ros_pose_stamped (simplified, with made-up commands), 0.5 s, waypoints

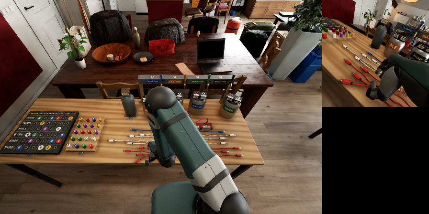R 388 242 86, 1 35 -94, 98 16 7, 14, tips 18 26 106, 17 68 107, 6 44 74. Base. Camera 18 172 949, 65 -1 -76, -1 -100 0
pose: {position: {x: 0.3876, y: 0.2416, z: 0.0857}, orientation: {x: -0.633, y: -0.753, z: -0.141, w: 0.111}}
gripper: {position: 0.0145}
thumb: {thumb_x: 0.0176, thumb_y: 0.0261, thumb_z: 0.1062}
index: {index_x: 0.0172, index_y: 0.0675, index_z: 0.1075}
middle: {middle_x: 0.0064, middle_y: 0.0437, middle_z: 0.0742}
base: {forward: 0.0000, left: 0.0000, turn_left: 0.000}

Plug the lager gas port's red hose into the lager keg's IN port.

pose: {position: {x: 0.3615, y: 0.3107, z: 0.0451}, orientation: {x: -0.538, y: -0.832, z: -0.091, w: 0.100}}
gripper: {position: 0.0148}
thumb: {thumb_x: 0.0172, thumb_y: 0.0258, thumb_z: 0.1065}
index: {index_x: 0.0174, index_y: 0.0678, index_z: 0.1074}
middle: {middle_x: 0.0064, middle_y: 0.0438, middle_z: 0.0744}
